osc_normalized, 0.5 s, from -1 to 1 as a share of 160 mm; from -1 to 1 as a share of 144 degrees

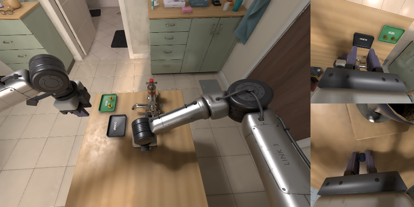R 386 27 16, 0 0 -100, 1 -100 0, 20. L 478 244 206, 0 0 -100, 100 1 0, 28. Base. Camera 231 -4 591, 55 -4 -83, -6 -100 0

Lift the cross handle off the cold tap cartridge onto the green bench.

[0.003, 0.001, -0.005, 0.000, 0.001, 0.000, 0.33, 0.000, 0.000, 0.000, 0.000, 0.000, 0.000, 0.40, 0.000, 0.000, 0.000]
